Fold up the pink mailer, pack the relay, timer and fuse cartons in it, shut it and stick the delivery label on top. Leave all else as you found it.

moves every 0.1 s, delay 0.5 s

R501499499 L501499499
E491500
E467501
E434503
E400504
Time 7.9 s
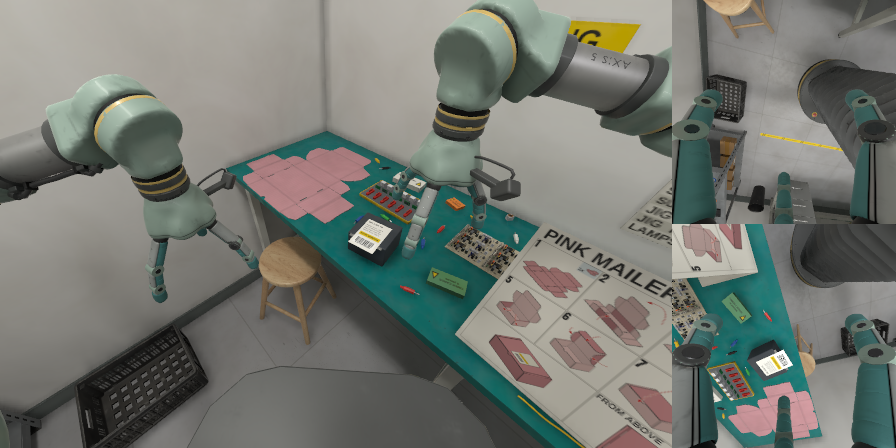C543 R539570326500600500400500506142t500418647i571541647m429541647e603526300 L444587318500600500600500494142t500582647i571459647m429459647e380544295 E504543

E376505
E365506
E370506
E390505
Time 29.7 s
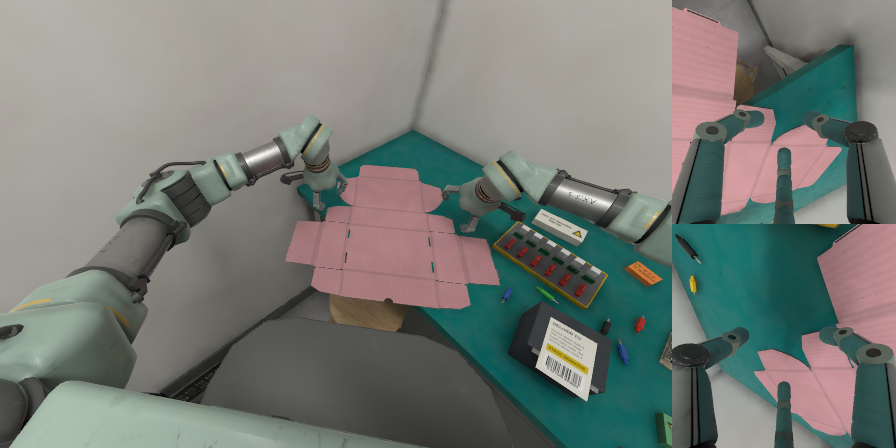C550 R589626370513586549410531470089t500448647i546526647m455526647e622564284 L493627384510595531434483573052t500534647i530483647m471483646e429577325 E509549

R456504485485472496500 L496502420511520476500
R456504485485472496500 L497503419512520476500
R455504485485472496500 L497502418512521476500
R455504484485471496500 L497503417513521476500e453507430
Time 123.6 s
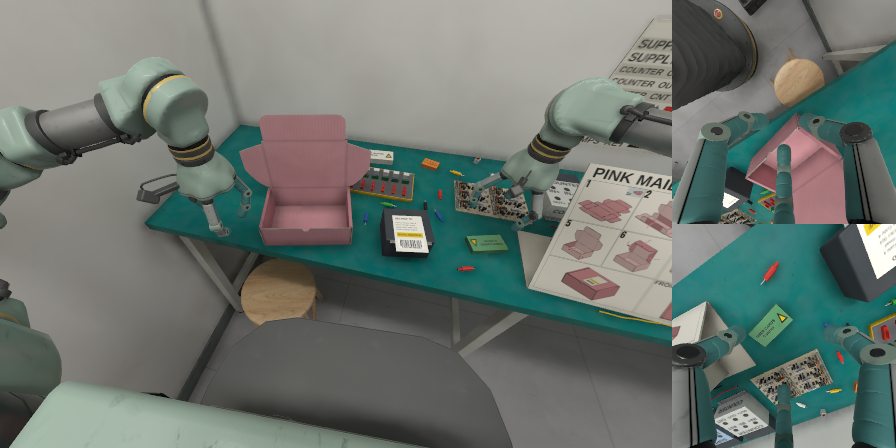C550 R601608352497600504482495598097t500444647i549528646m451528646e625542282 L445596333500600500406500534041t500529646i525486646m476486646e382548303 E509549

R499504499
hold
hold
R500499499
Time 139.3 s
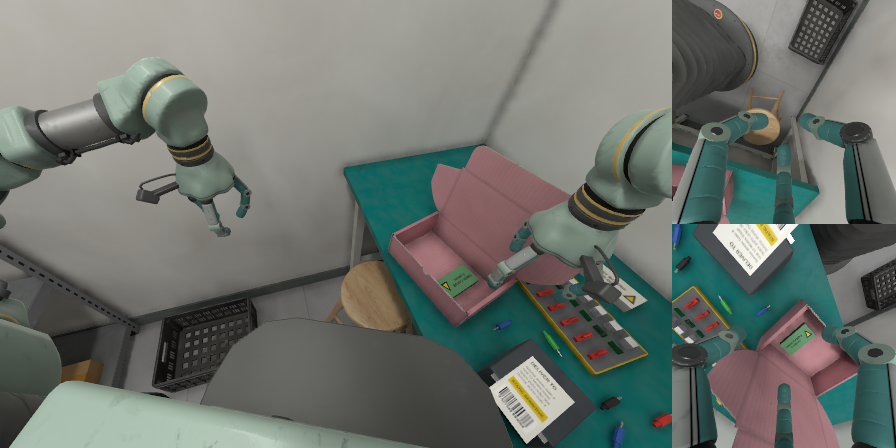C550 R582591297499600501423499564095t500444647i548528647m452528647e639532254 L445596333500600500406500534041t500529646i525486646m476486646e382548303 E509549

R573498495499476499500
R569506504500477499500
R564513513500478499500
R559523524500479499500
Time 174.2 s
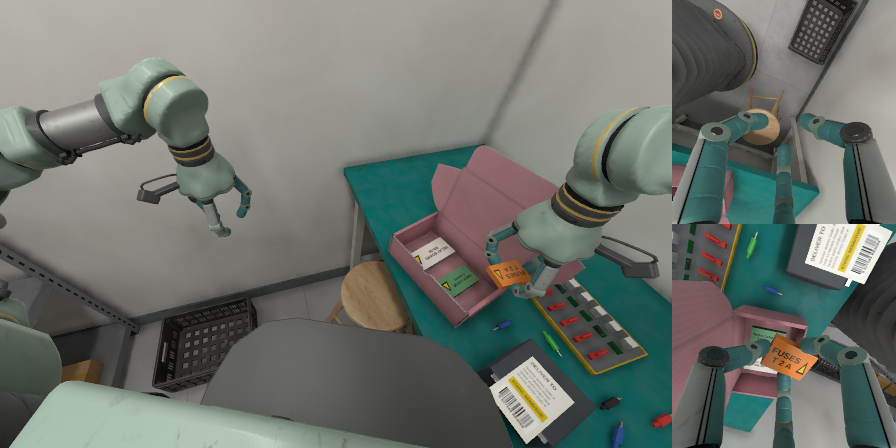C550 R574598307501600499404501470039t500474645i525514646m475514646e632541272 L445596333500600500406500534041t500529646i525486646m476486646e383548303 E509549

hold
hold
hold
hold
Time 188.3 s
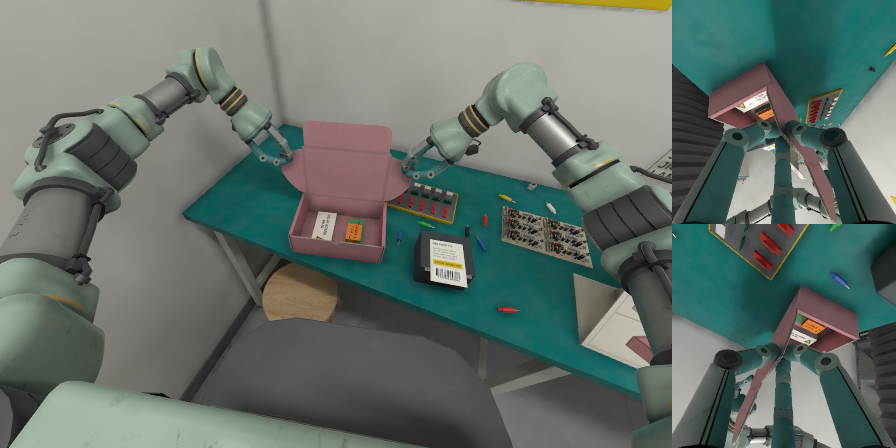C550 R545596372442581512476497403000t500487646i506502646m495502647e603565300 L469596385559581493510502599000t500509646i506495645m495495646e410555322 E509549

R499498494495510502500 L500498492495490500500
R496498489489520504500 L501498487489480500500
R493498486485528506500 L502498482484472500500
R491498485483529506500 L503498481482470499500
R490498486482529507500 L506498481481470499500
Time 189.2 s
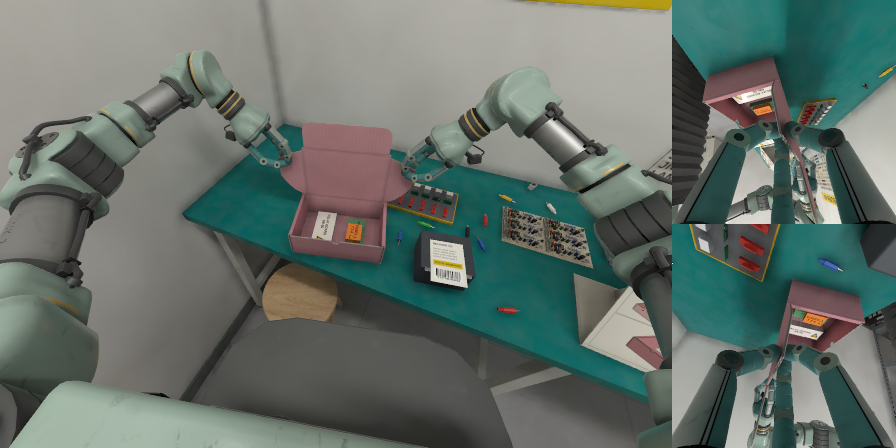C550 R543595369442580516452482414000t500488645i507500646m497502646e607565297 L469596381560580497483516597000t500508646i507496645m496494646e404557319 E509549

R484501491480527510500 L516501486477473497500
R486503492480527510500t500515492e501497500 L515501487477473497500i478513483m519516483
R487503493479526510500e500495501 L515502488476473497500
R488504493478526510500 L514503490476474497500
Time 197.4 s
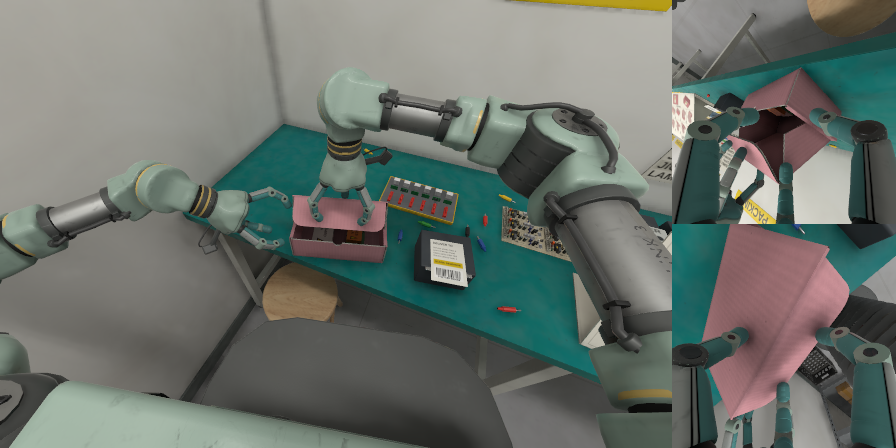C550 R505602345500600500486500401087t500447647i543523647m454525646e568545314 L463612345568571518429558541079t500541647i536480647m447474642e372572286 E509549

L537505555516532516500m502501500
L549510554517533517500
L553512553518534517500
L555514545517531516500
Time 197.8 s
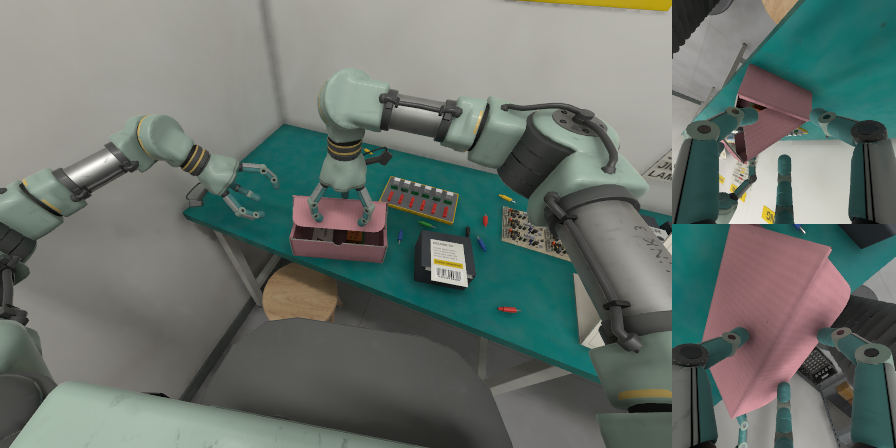C550 R505602345499600500487500401088t500448647i545525647m455526647e568545314 L456608365562578508440541568068t500541647i536480647m462478646e382568300 E509549

L554516534516528515500
L554519520514522513500
Rm500498500 L554522508513518510500
L554524499511515508500
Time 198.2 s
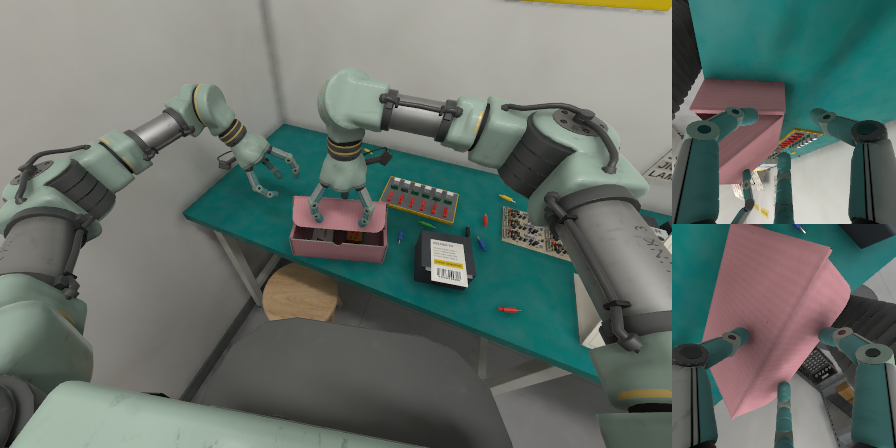C550 R504602344499600500487499401088t500448647i545526647m455526647e568545314 L469611384550587502466517592067t500541647i536480647m464479646e407563320 E509549

L553525494510514507500
L546523490508512507500
R501500499501501499500m500498499 L537520486506510505500
R501504499503501499500 L522515481503507503500
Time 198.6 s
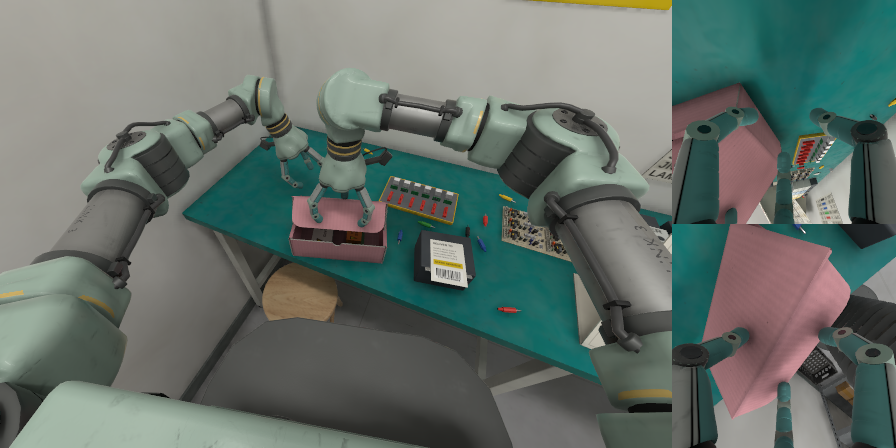C550 R504602344499600500486500401088t500448647i545526647m454526647e568545314 L487617393537593504493499600067t500541647i536480647m464479646e431561328 E509549

R500510499505502498500e500503500 L509510478500504502500
R500515499506502498500 L501504482
R500516500507502499500
R501516502506501499500m500495501
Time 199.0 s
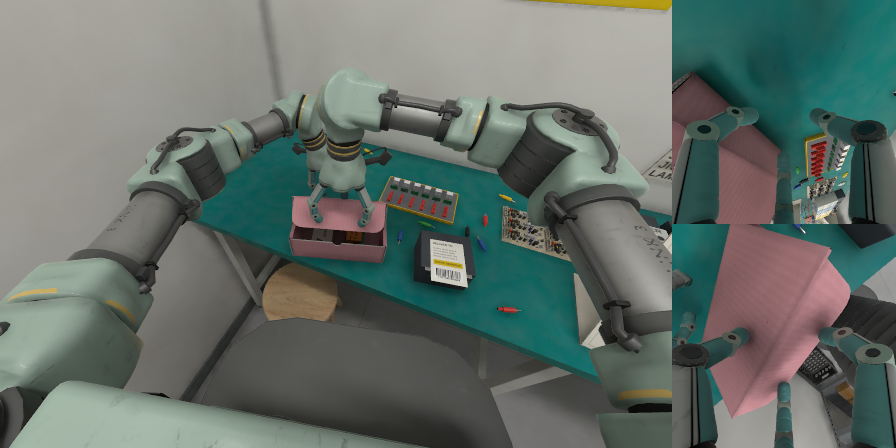C550 R504602344499600500486500401089t500448647i545526647m454526647e568545314 L503626391530595508509489599067t500541647i536480647m464479646e443564330 E509549

R502516504505501499500 Li500496500
R502516504504501499500 L500500496499499500500
R501517504505501499500m500493501 Li500495500m500498500
R501517502507501499500 Li500494500
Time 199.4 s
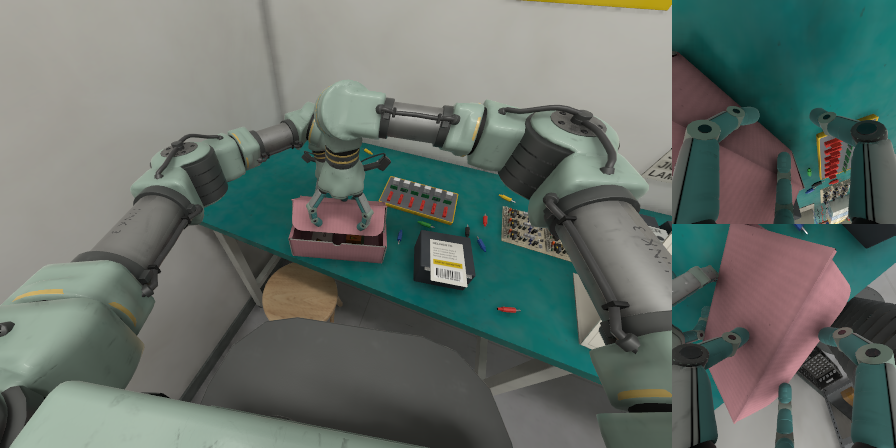C550 R504606344501600506485506401089t500448647i545526647m455528646e568546314 L505628386529596507513489598065t500541647i536482646m464480646e441566329 E509549

R501517499509502498500
R501517496511501498500m499492500 Li500493500
R501517494512501498500 Lm501497500
R500513496509501499500t500499500 Li501492500m501497501
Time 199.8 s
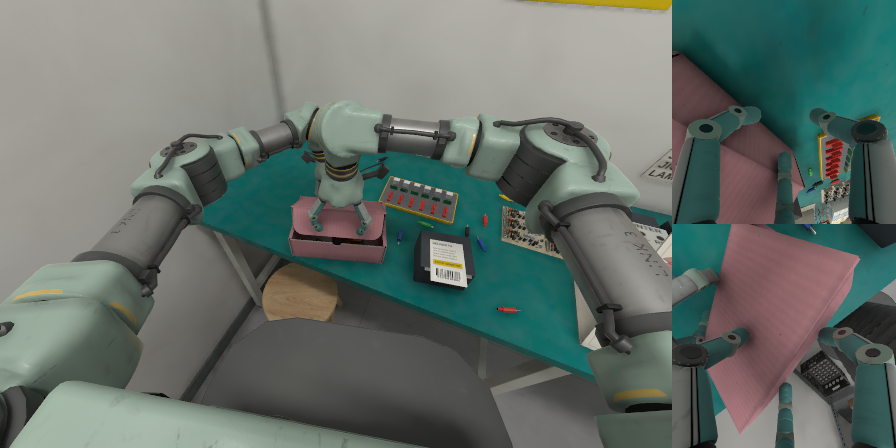C550 R504611345501599511486511402089t500448646i545526647m455529647e569550314 L505629386528596506513490599065t500541647i535483646m464481646e441566329 E509549

Rm500492499 Li501492500
R501504500 Li501491500
R501502500t500500501 Lm501497500
Rt500501501m499492500
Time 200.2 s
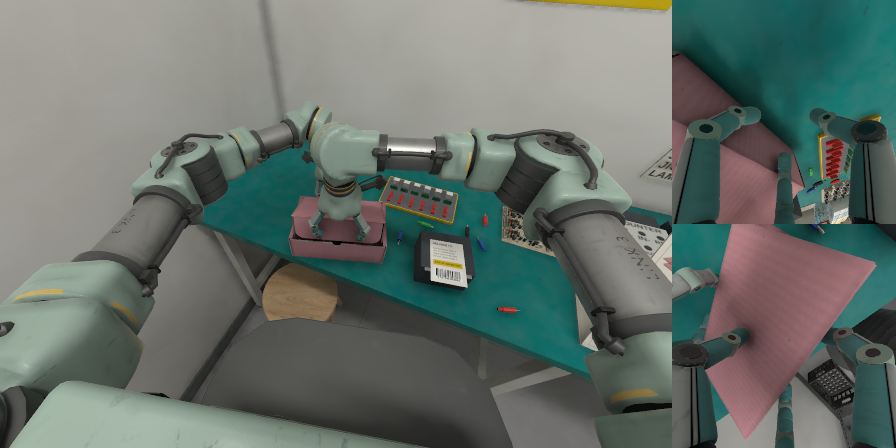C550 R504616345503597523486524404089t500448646i545526647m455528647e570553314 L505629386529596506514490599065t500541647i535482646m464480646e441566329 E509549

Li501492500
R502502501498501500500i494497500m506494500 Lt500495500i496499500m505502500
R502503501493499501500i489494500m510493500 Li495501500
R503505501487498502500 Lt500495500i495501500m505502500
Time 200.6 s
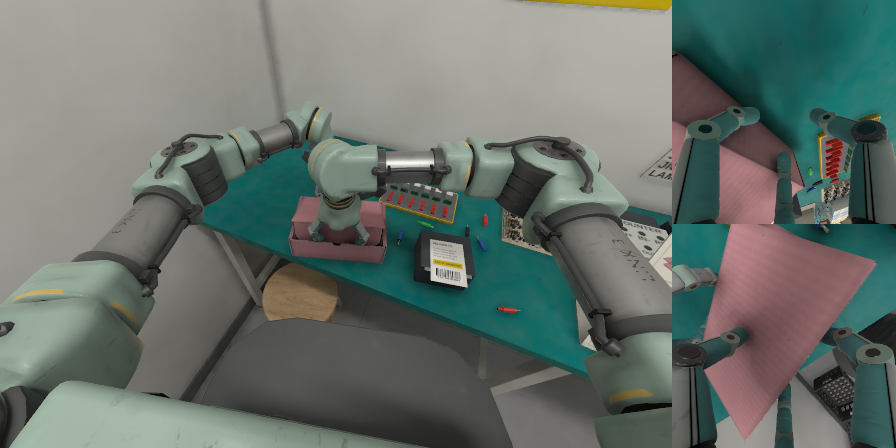C550 R504618344504596528486528405089t500447646i545526647m455527646e570554313 L505629386529596506514490599066t500541647i536480647m464479647e441566329 E509549

R503506501483497502500i501500500m510493500 Lt500495500i495501500m506502500
R503507500482498502500m510492500 Lt500498499i496499499m504501499
R502506497483499502500t500499500m510492499 Lt500492498i488503497m512505497
R501506495484500502500m509490499 Lt500486496i481508494m519510493
R501507493486500502500m510489499 Lt500484495i480508493m519510492
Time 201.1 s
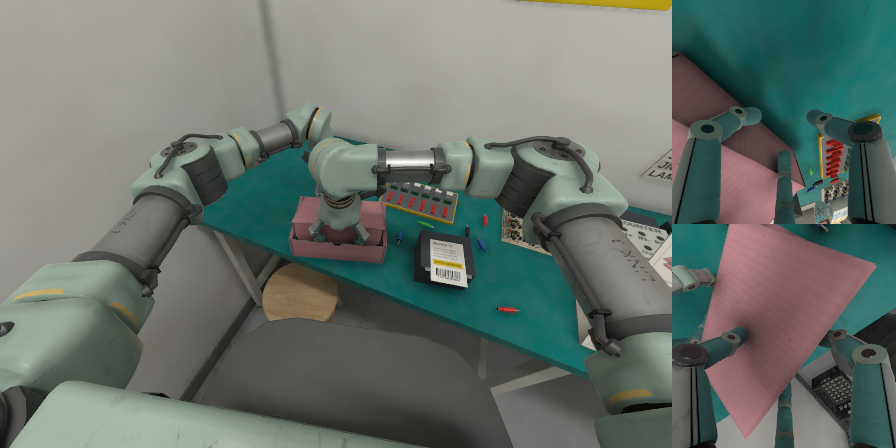C550 R504618344503597523487523403080t500447646i538523647m460525647e570555314 L505628386529596506513490599058t500537647i533484647m467482647e441566329 E509549

R501507493488500502500m510489499 L500496501501498500500t500505502i506494503m493496502
Rt500513500i487493498m511489495 L498484507502496499500
R501498496t500528497i470483491m524484487 L497468510504495499500i513493505
R500486497t500540490i458476480m533480476 L496451507506495499500t500504501
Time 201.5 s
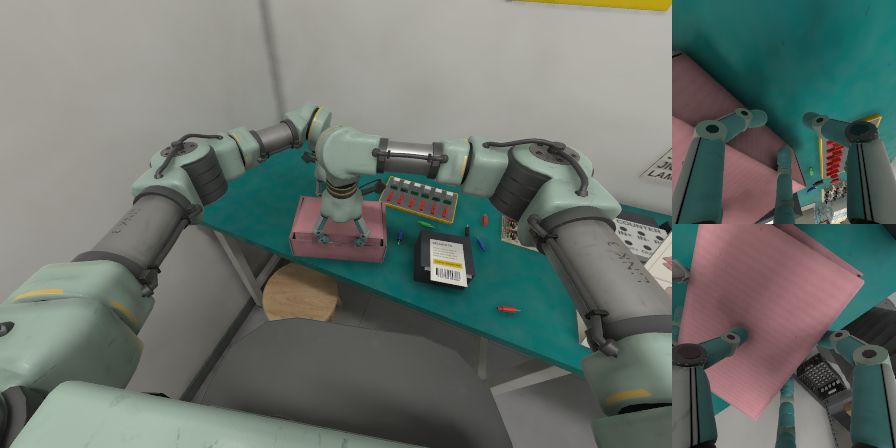C550 R504620343501600505489505401079t500445646i541525647m468524648e569556314 L505629386529596506513490599035t500527645i522489644m479488644e441566330 E509549

R500474497501500501500t500536487i464479479m531482478 L493442501507495500500
R500468498505498501500t500525489i477486486m517490489 L487448497505495501500m499499501
R501477498506498501500t500489509i515508512m476518518 L488468497
R501488499t500485511i518509513m470521524 L493486498
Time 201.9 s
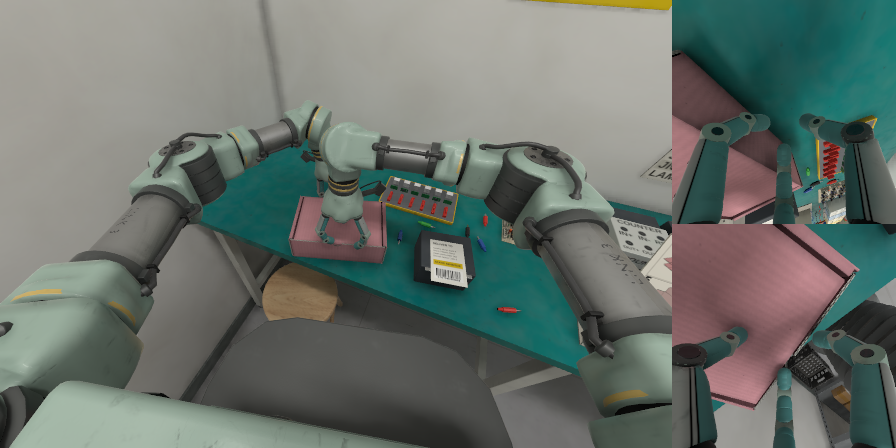C550 R504621341499600496490496401048t500456646i528517644m483510642e568558313 L505625387529595508510488599045t500531646i526484646m474485646e440564329 E509549

Rt500489507i518508509m473518518
Ri508503503m487509506
hold
hold
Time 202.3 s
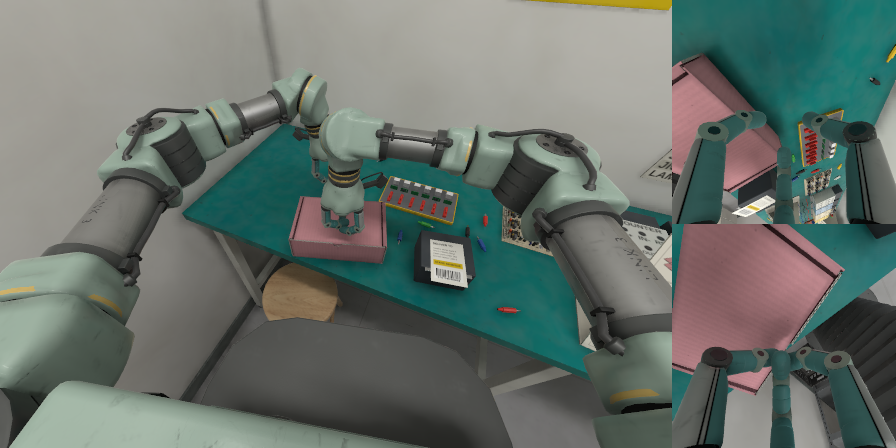C550 R504613341498600499491499400003t500487639i504504637m508493627e570552314 L501608388528595516504482598049t500532647i528484647m472484647e434555330 E509549

R503493498507498502500t500499500 L488493498499498501500
R506488498514495503500 L476488500499496503500
R508483498520494505500 L467483501498494504500
R509483498523493505500 L464483500497494504500
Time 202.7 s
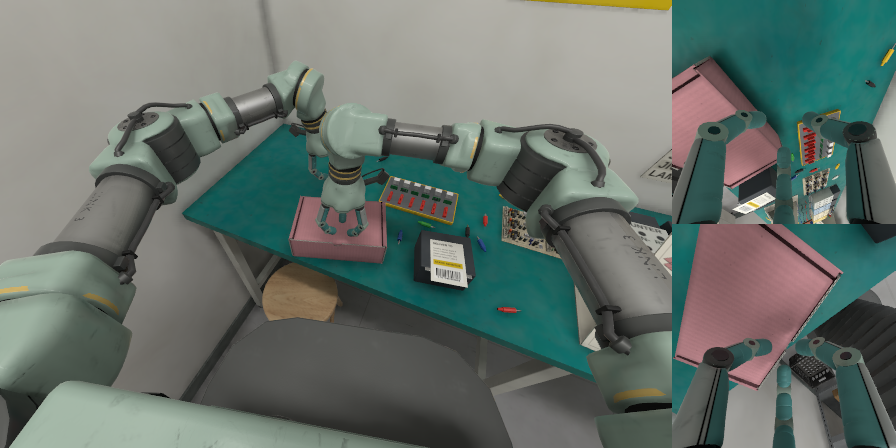C550 R504612341498600500491500400032t500476646i521512646m479512646e570551313 L501608388528595516504482598049t500532647i528484647m472484647e433554329 E509549

R512489500527491507500 L457485502496493505500
R516496502532489508500 L449487504495492506500
R519502502536488509500 L443489505494491507500
R520503503538488509500 L441489505494491507500
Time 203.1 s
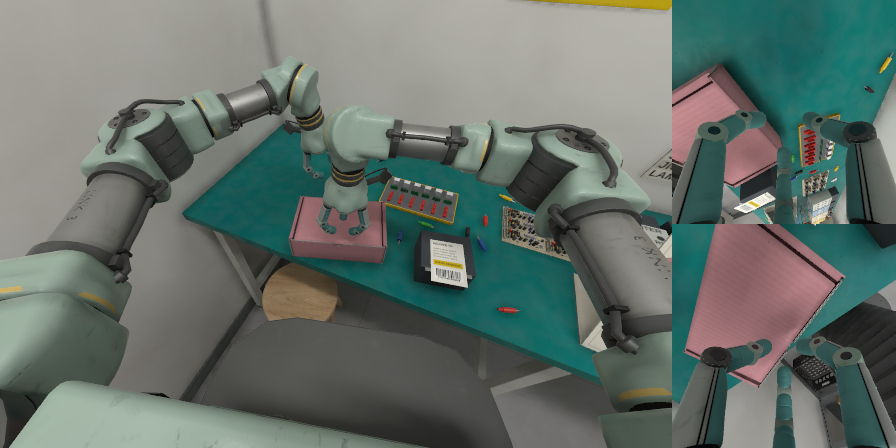C550 R506609341495599513496513401033t500475646i522512647m479513647e575551312 L494605388525596516501484599049t500532647i528484647m472484647e430552329 E509549

R521504503539488509500 L441489504494491507500
R520505503539488510500e547576452 L441489504494491507500
R520506503539488510500e544585439 L442489504494491507500
R520506504537489509500e538583431 L442489505494491507500
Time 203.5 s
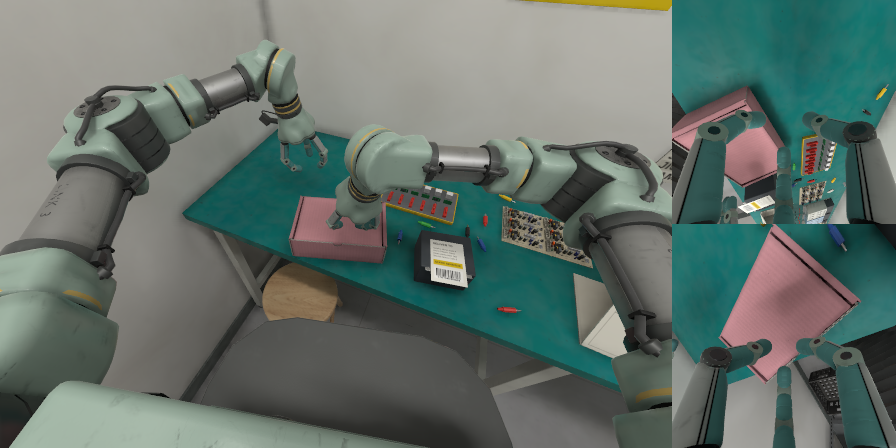C550 R510607343483588545504546411033t500475646i522512647m479513647e589558308 L478601390517598513492489599049t500532647i528484647m472484647e423547327 E509549

R517504503528492505500e526558445 L442489505495491507500
Re513530468 L444490505495492507500
L459492503496494505500
L478495501
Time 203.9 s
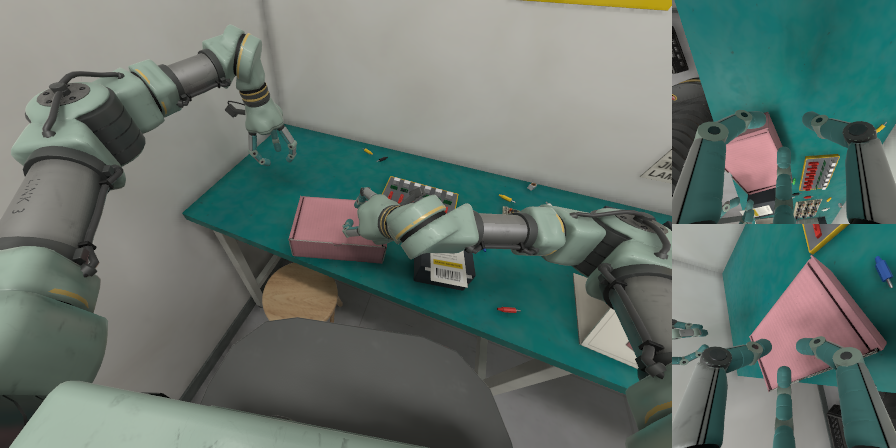C550 R516608346466557575507581441033t500475646i522512647m479513647e605582294 L457598392509599507483495598049t500532647i528484647m472484647e418542325 E509549

L493498499
hold
hold
hold
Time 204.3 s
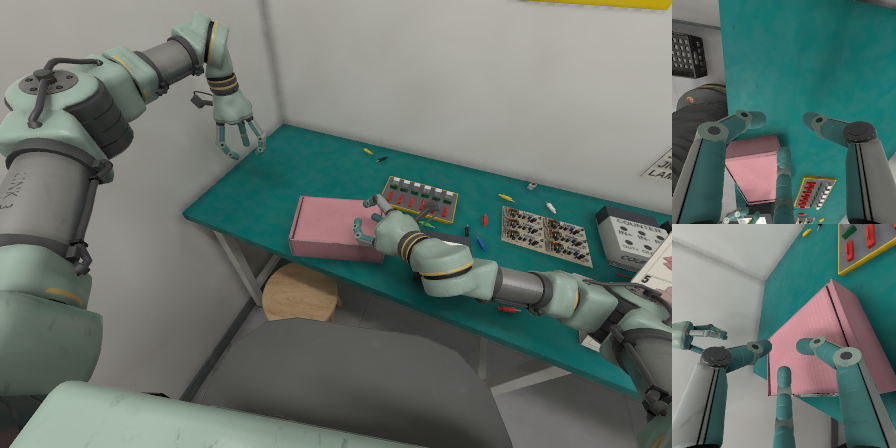C550 R519609347458536583507593463033t500475646i522512647m479513647e611596280 L437595394501600501473499596049t500532647i528484647m472484647e418539325 E509549

B496499492
B488498478
B479497461
B471497447
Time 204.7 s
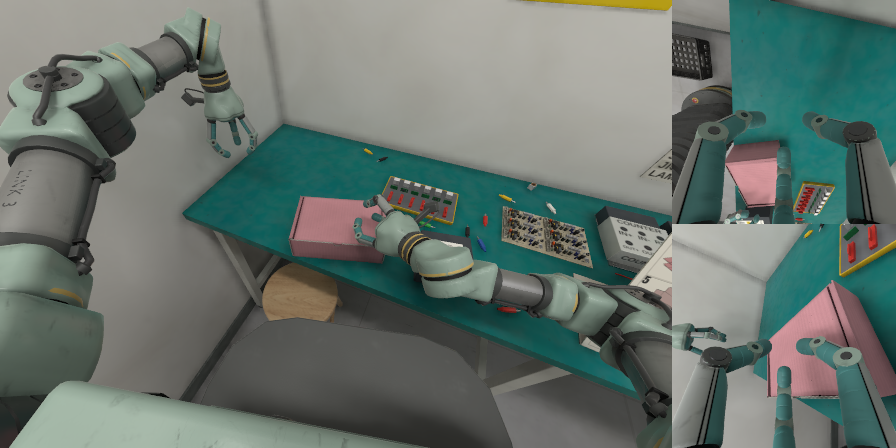C550 R520609347458536583507593463033t500475646i522512647m479513647e611596280 L436594394500600500472500596049t500532647i528484647m472484647e419538325 E509549

B465496436
B462496430
B463496430
B465496434
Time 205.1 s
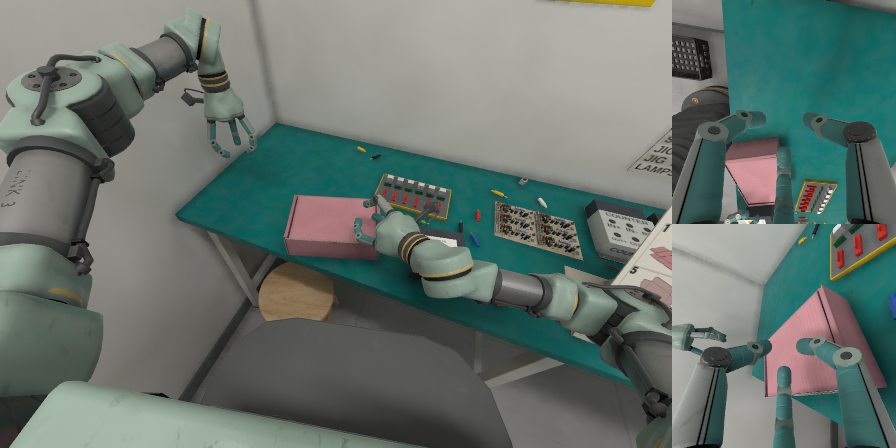C550 R520609346458537583507593463033t500475646i522512647m479513647e612596278 L436595393500600500472501596049t500532647i528484647m472484647e419538323 E509549

B470496443
R499500501500500500500 B477497456
L499500499 B486498473
hold
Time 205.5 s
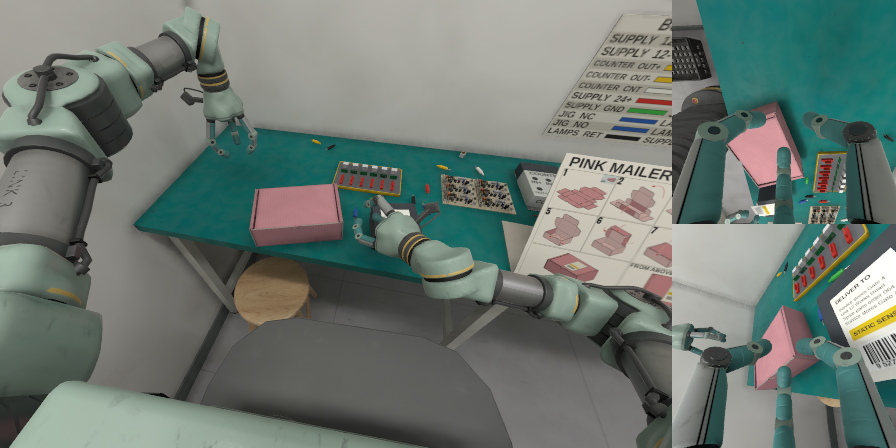C550 R519609347458536583506593463033t500475646i522512647m479513647e611597280 L436594394500600500473500596049t500532647i528484647m472484647e418538325 E509549

hold
hold
hold
hold
